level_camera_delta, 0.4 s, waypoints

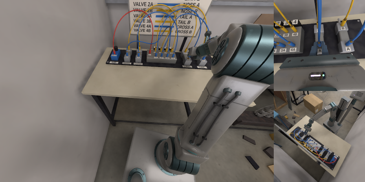R 392 369 614, 5 67 74, 100 1 -8, 13. Base. Camera 454, 0 79 61, 100 0 0

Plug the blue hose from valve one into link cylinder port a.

R501506500500500500487
